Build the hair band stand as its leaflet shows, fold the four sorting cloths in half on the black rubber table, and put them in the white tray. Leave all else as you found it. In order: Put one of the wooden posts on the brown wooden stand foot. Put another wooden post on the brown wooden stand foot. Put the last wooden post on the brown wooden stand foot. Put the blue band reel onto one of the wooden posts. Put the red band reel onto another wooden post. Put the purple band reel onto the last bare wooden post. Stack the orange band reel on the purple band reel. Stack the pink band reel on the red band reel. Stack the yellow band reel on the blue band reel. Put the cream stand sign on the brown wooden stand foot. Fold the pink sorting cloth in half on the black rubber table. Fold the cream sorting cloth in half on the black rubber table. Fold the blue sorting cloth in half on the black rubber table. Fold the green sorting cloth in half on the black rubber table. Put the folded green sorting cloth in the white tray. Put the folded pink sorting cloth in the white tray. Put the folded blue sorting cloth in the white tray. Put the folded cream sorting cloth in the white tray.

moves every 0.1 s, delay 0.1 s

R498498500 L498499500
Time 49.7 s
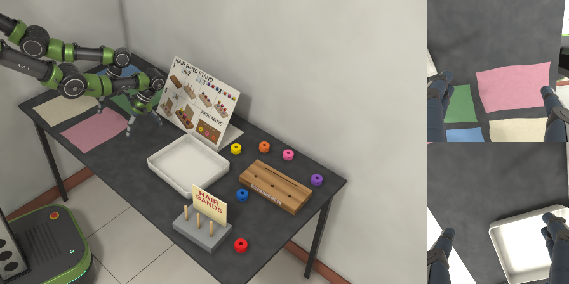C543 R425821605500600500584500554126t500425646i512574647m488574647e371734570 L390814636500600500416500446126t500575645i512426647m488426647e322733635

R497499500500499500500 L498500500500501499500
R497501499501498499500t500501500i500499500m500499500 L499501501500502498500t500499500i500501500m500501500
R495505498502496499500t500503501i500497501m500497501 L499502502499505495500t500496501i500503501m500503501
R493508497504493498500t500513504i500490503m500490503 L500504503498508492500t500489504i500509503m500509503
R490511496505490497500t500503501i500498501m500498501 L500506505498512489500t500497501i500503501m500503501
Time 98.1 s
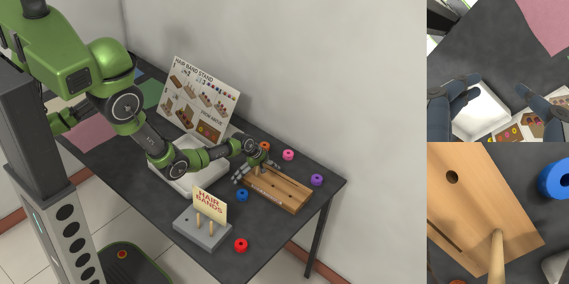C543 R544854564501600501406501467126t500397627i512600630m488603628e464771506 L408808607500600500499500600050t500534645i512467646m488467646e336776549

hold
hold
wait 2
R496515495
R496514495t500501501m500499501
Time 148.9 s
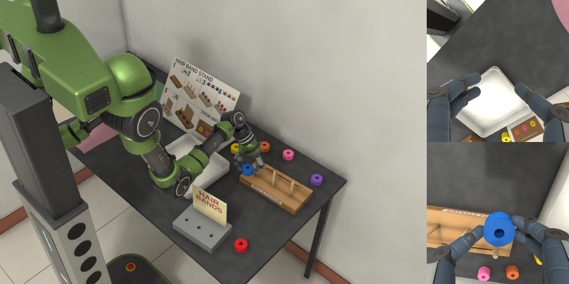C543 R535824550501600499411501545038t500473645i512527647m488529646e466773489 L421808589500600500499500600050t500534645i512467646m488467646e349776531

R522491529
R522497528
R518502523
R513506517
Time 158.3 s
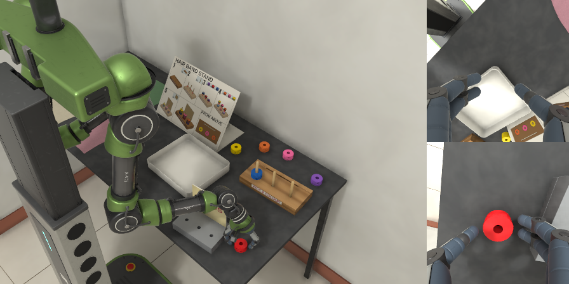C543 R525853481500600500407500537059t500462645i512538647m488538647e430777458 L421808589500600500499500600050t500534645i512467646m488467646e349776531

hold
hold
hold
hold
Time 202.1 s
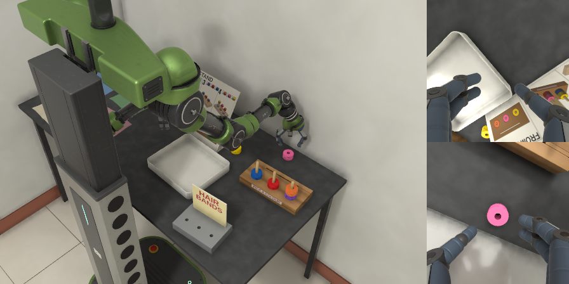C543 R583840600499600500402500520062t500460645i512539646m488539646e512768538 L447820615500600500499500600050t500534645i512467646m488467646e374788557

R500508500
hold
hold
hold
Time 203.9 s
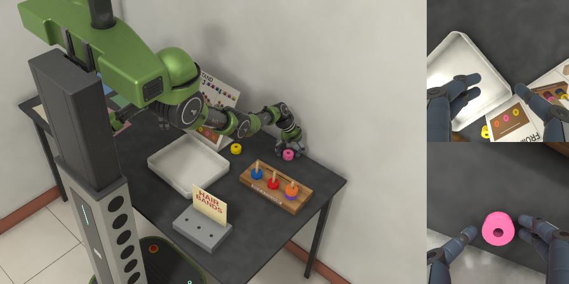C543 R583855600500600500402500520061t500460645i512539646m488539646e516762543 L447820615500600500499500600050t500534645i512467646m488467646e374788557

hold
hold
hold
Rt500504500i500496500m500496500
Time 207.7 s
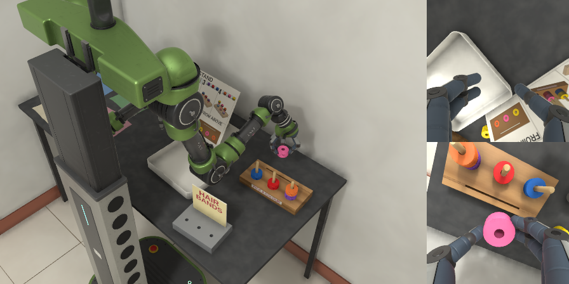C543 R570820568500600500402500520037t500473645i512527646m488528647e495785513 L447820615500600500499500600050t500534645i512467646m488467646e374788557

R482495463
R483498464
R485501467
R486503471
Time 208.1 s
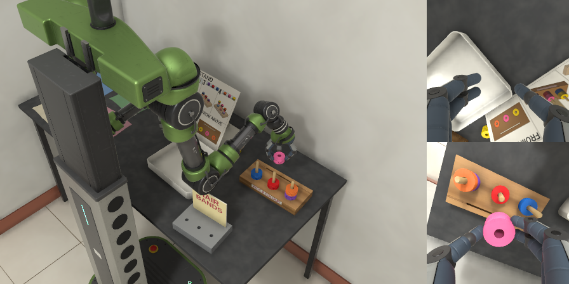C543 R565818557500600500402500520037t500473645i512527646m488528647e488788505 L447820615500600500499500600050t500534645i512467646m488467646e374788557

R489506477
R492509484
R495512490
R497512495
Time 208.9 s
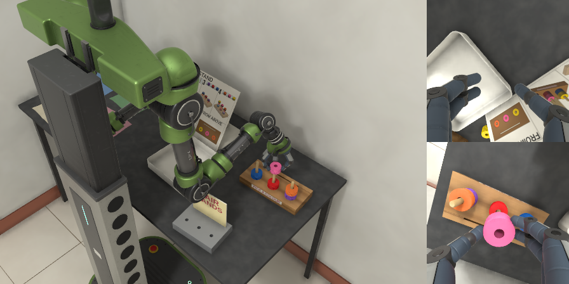C543 R561823549500600500402500520037t500473645i512527646m488528647e481790498 L447820615500600500499500600050t500534645i512467646m488467646e374788557

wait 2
R499500500
R499501500
R500502500
R500504500
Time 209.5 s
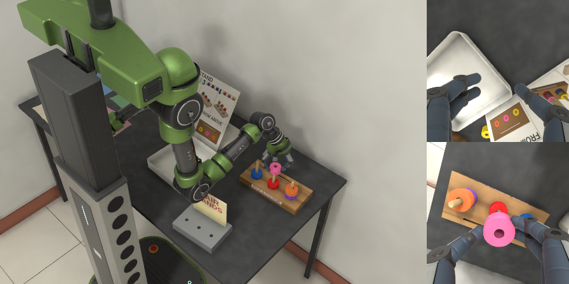C543 R561824549500600500402500520037t500473645i512527646m488528647e481790498 L447820615500600500499500600050t500534645i512467646m488467646e374788557

R500506500
R499509500
R499514500
R499518499
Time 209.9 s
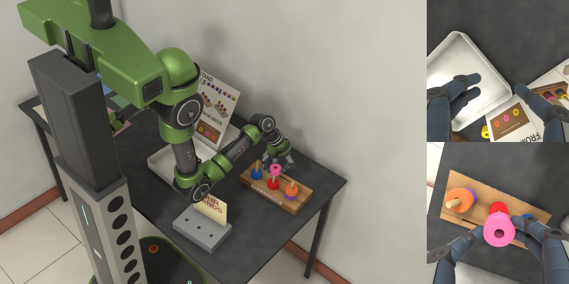C543 R561826549500600500402500520037t500473645i512527646m488528647e481790498 L447820615500600500499500600050t500534645i512467646m488467646e374788557

R499523499
R499526499501500499500
R499527499
R499525499
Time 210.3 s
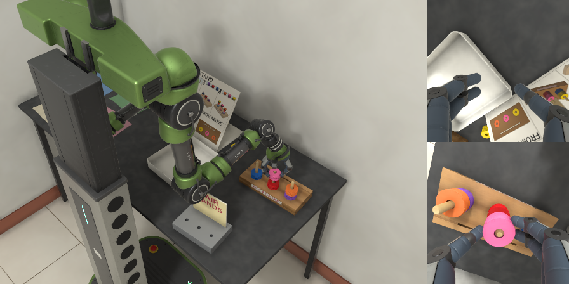C543 R561834549500600500402500520038t500473645i512527646m488528647e480790497 L447820615500600500499500600050t500534645i512467646m488467646e374788557

R500519499
R500514500
hold
hold
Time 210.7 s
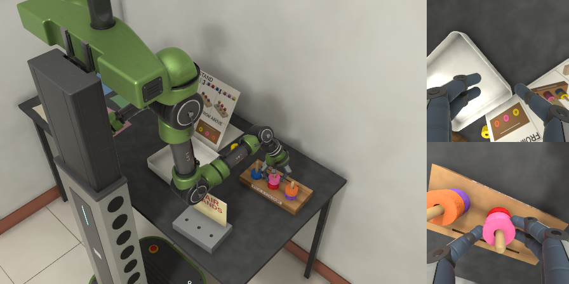C543 R561840549500600501402500520038t500472645i512527646m488529647e479790496 L447820615500600500499500600050t500534645i512467646m488467646e374788557

hold
R499500499
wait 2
Rt500505499i500496499m500495499
Rt500501500i500499500m500499500
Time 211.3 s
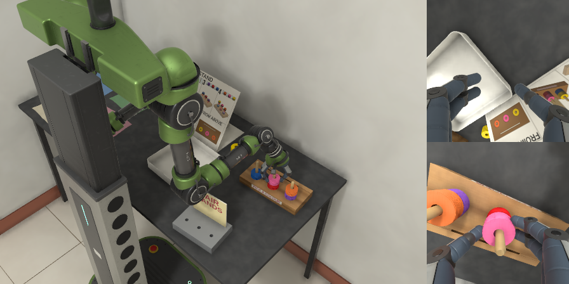C543 R561840549500600501402500520039t500472645i512527646m488529647e479790496 L447820615500600500499500600050t500534645i512467646m488467646e374788557

Rt500499500i500502500m500502500
Rt500498500i500503500m500503500
Rt500497500i500504500m500504500
Rt500493500i500507500m500506500
hold
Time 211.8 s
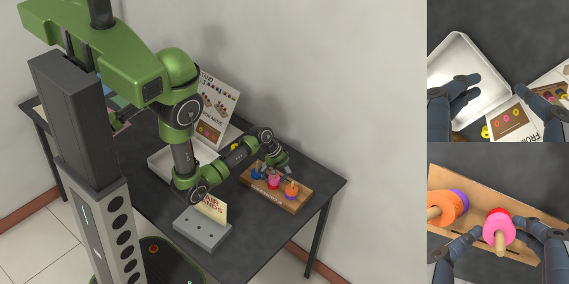C543 R561840549500600501402500520045t500469645i512530646m488532647e479790496 L447820615500600500499500600050t500534645i512467646m488467646e374788557

Rm500503500
hold
hold
Ri500501500
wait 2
R499496500
R499491500t500499500i500501500m500501500
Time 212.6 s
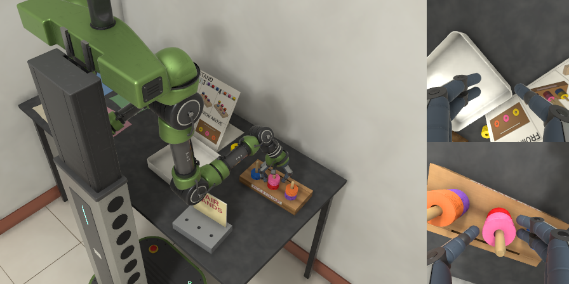C543 R561840549500600501402500520055t500463645i512536646m488536647e479790496 L447820615500600500499500600050t500534645i512467646m488467646e374788557

R499482500
R499474500t500498500i500502500m500502500
R500465500
R499459500
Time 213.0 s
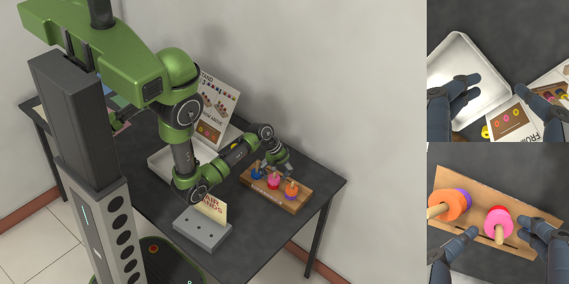C543 R561835549500600501402500520057t500462645i512537646m488537647e479790496 L447820615500600500499500600050t500534645i512467646m488467646e374788557

R498459502
R496463506500498500500
R492472514501492501500
R487481521502485501500t500499500i500501500m500501500
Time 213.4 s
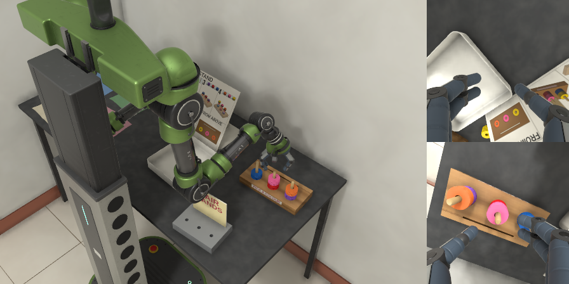C543 R561823551501600501402500519059t500461645i512537646m488537647e481790498 L447820615500600500499500600050t500534645i512467646m488467646e374788557

R483491528503480501500
R481497532504478501500
R480500535504477501500
R480501536504477502500t500499500i500501500m500501500
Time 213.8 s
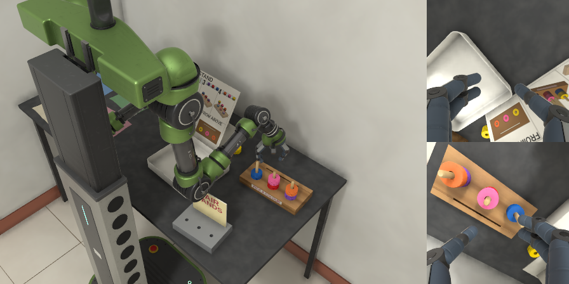C543 R556820559499600504400499499060t500461645i512538646m488538647e481790499 L447820615500600500499500600050t500534645i512467646m488467646e374788557

R480502536504477502500
R480502536504477502500
R480502536505477501500
R479502536505477501500i500501500m500501500
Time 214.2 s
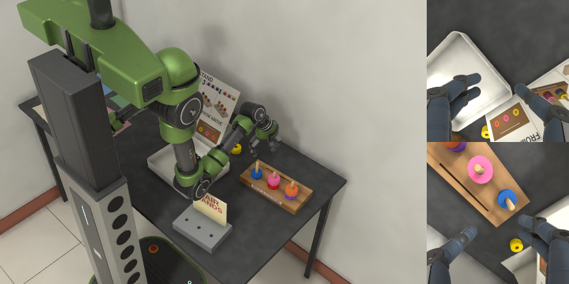C543 R550821571496600506403497474061t500460645i512538646m488538647e481790500 L447820615500600500499500600050t500534645i512467646m488467646e374788557

R479502536505477501500
R479502536504477501500
R480502537504477501500
R479503537504477502500
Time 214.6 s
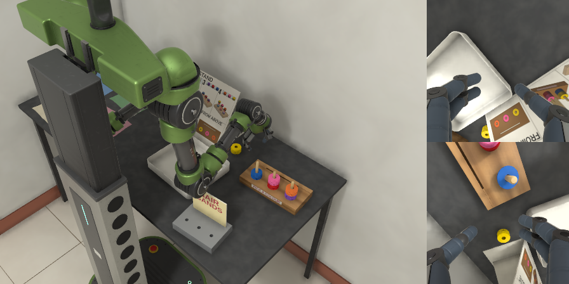C543 R543821583493599509413498451062t500460645i512539646m488539647e482790502 L447820615500600500499500600050t500534645i512467646m488467646e374788557

R479506537504478502500
R477510537504481502500
R476518537503487501500
R475526536
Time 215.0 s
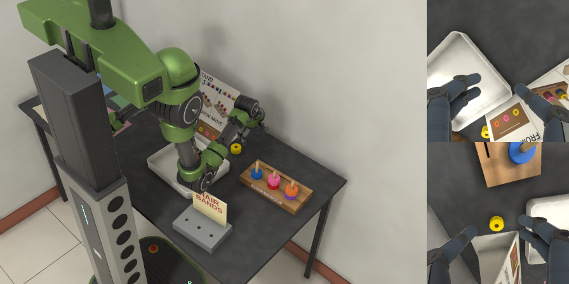C543 R537824595488599511427499432062t500460645i512539646m488539647e484789506 L447820615500600500499500600050t500534645i512467646m488467646e374788557

R476532534
R477535531501499500500
R482535523
R488531515
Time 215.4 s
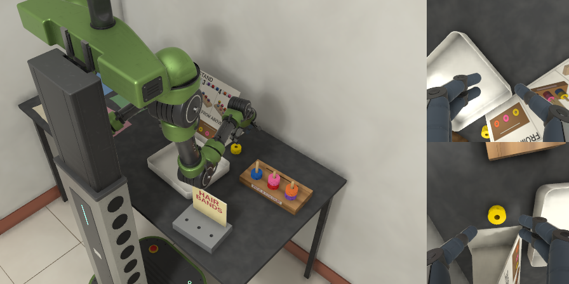C543 R530834605488599511429499429062t500460645i512539646m488539647e484788510 L447820615500600500499500600050t500534645i512467646m488467646e374788557

R493524507
R496516503
R498509500
hold
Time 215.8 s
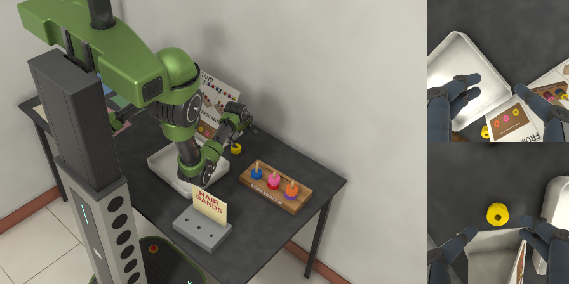C543 R527841608488599512429499429062t500460645i512539646m488539647e484788512 L447820615500600500499500600050t500534645i512467646m488467646e374788557

hold
hold
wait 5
R500501499
R499503500
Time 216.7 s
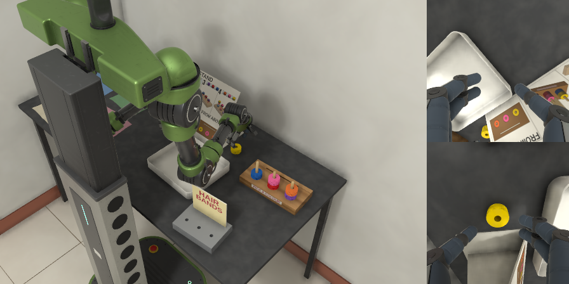C543 R527842608488599512429500429062t500460645i512539646m488539647e484788512 L447820615500600500499500600050t500534645i512467646m488467646e374788557

R499508500
R498511501
R498516501
R497518501i500499500m500499500
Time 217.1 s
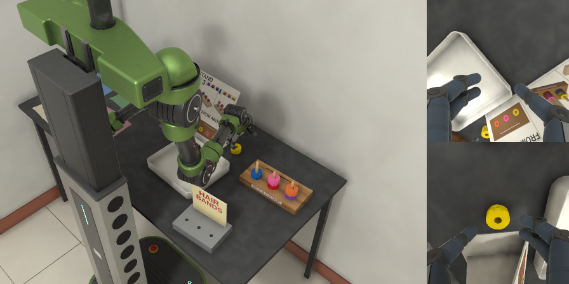C543 R527845609488599512429500429062t500460645i512539646m488539647e484788512 L447820615500600500499500600050t500534645i512467646m488467646e374788557

R497520501
R497520501
R497519502
R497517501t500501500
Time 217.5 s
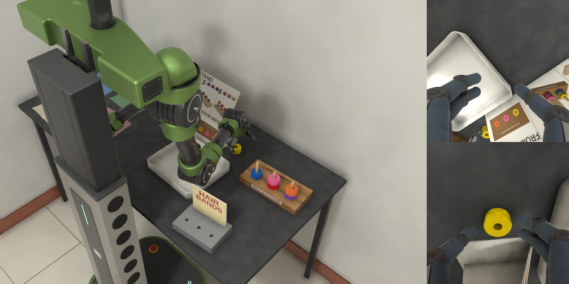C543 R526851609488599512429499429061t500460645i512538646m488539647e484788513 L447820615500600500499500600050t500534645i512467646m488467646e374788557

R497513501
R498509500
R499504501501500500500
hold
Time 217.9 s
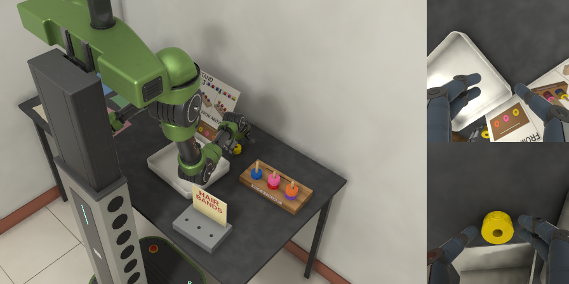C543 R526855610488599512429500429061t500461645i512538646m488538647e484787513 L447820615500600500499500600050t500534645i512467646m488467646e374788557

hold
hold
Rt500504500i500496500m500496500
Rt500505500i500495500m500495500
Rm500495500
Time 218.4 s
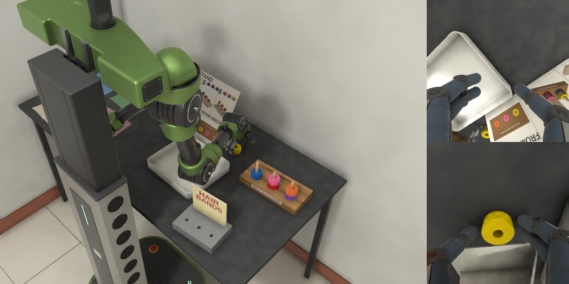C543 R526856610488598512429500429057t500462645i512537646m488537647e484787513 L447820615500600500499500600050t500534645i512467646m488467646e374788557

Rt500505500i500495500m500495500
Rt500505500i500495500m500495500
Ri500495500m500495500
Rt500505500i500495500m500495500
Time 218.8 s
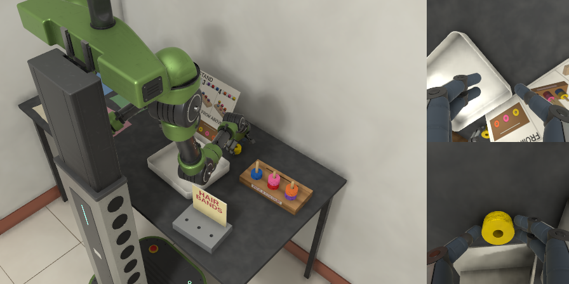C543 R526856610488598512429500429046t500468645i512531646m488531647e484787513 L447820615500600500499500600050t500534645i512467646m488467646e374788557

Rt500505500i500495500m500495500
Rt500499500i500495500m500499500
Rt500501500i500499500m500499500
Rt500505499i500497499m500496499
Rt500511497i500495498m500493498
Rt500512497i500493498m500491498
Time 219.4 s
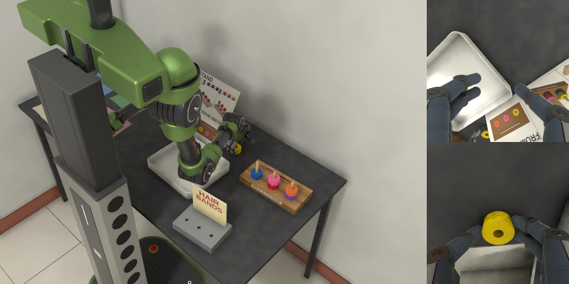C543 R526856610488598512429500429041t500470645i512528646m488528647e484787513 L447820615500600500499500600050t500534645i512467646m488467646e374788557

hold
Ri500492499m500491498
hold
hold
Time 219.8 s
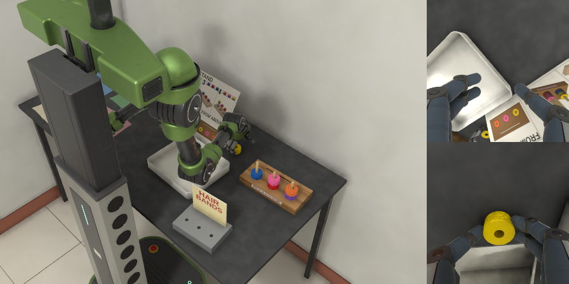C543 R526856610488598512429500429038t500472645i512527646m488528647e484787513 L447820615500600500499500600050t500534645i512467646m488467646e374788557

R500497498
R500493498
R501485497
R502478496
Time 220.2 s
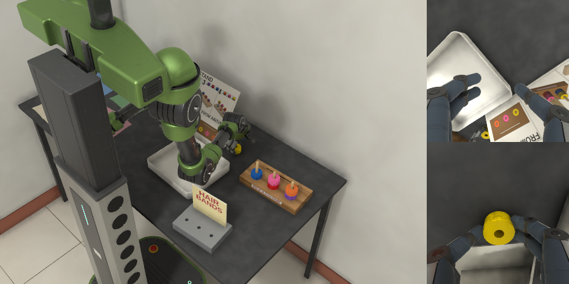C543 R526855610488598512429500429038t500472645i512527647m488528647e484787513 L447820615500600500499500600050t500534645i512467646m488467646e374788557

R504470493
R506465490
R509462482500504500500
R512461474500510500500
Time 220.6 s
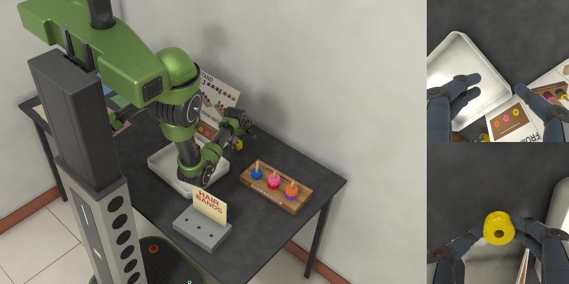C543 R527846608488598512429500429038t500472645i512527647m488528647e483788511 L447820615500600500499500600050t500534645i512467646m488467646e374788557

R515461466500514500500
R517461460500517500500
R518460457500517500500
R518460456499518500500
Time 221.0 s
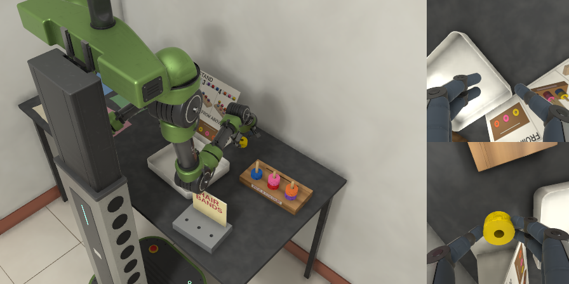C543 R532834598490598514420500440038t500472645i512527647m488528647e482789506 L447820615500600500499500600050t500534645i512467646m488467646e374788557

R517462456499518500500
R517465458499517500500
R516474458500512500500
R515481459500507500500
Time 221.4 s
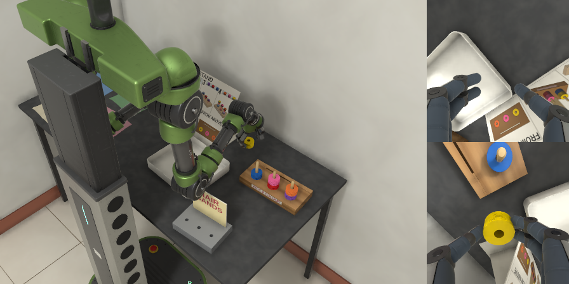C543 R538822584492598516410500456038t500472645i512527647m488528647e479790500 L447820615500600500499500600050t500534645i512467646m488467646e374788557

R513490460
R512495461
R511499464499501500500
R511501466
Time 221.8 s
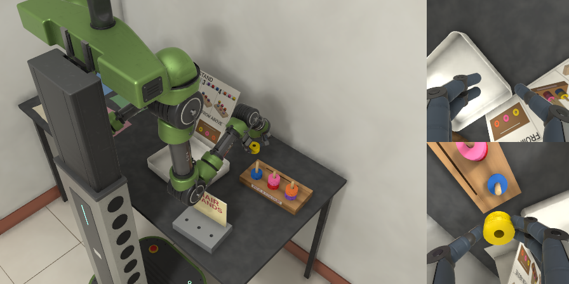C543 R542819572493598516408500460038t500472645i512527647m488528647e477791495 L447820615500600500499500600050t500534645i512467646m488467646e374788557

R508504473
R506508480
R503510488
R501512493
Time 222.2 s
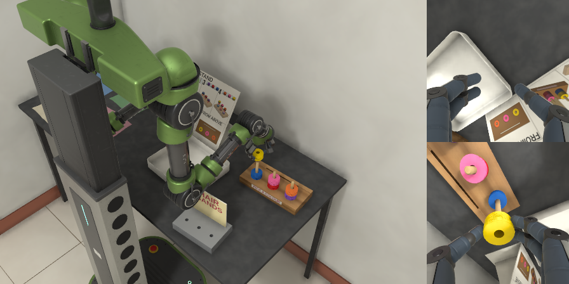C543 R545820564493598516408500461038t500472645i512527647m488528647e474791491 L447820615500600500499500600050t500534645i512467646m488467646e375788557

R500510497
R500507499
R499504499
R499502499
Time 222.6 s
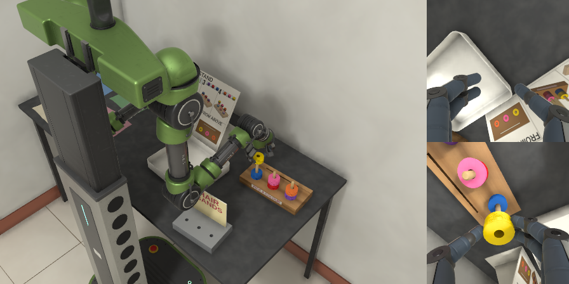C543 R545823563493599516408500461038t500472645i512527647m488528647e473791490 L447820615500600500499500600050t500534645i512467646m488467646e375788557

hold
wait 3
R499500500
R499502500
R499504500
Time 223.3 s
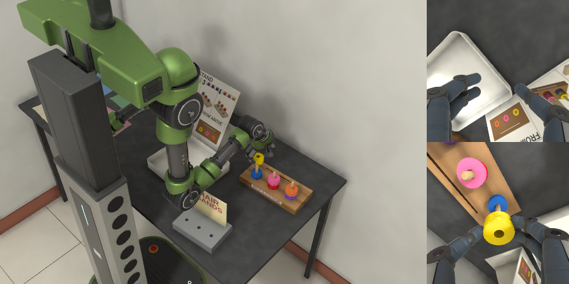C543 R545824563493599516408500461038t500472645i512527647m488528647e472791490 L447820615500600500499500600050t500534645i512467646m488467646e375788557

R500506500
R500509499
R499514499
R499518499
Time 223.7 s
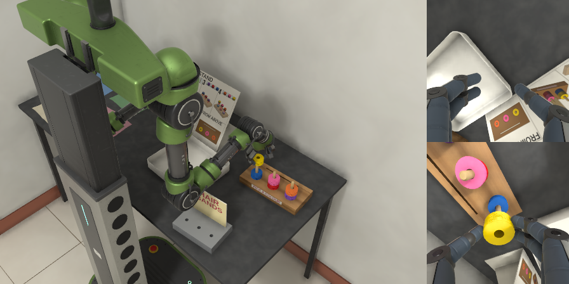C543 R545826563493599516408500461038t500472645i512527647m488528647e472791490 L447820615500600500499500600050t500534645i512467646m488467646e375788557

R499523499t500509498i500492497m500491498
R499526499
R499526499
R499524499
